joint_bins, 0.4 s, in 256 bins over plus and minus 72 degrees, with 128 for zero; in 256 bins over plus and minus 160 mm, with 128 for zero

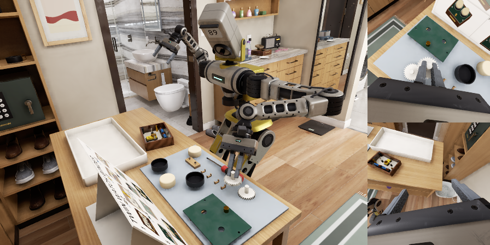R joints 92 116 -34 129 -64 87 -9, 266 -391 1155, 73 7 -68, 38 -86 33, 110. L joints 89 104 -91 128 -125 71 66, 375 490 913, 51 36 -78, 58 -82 0, 13. Torso joints 327. Base. Camera 751 995 1408, -36 -83 -43, -90 43 -8

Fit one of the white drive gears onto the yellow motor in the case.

128 128 128 128 128 128 128 255 125 97 131 137 121 149 155 0 128 128 128 128
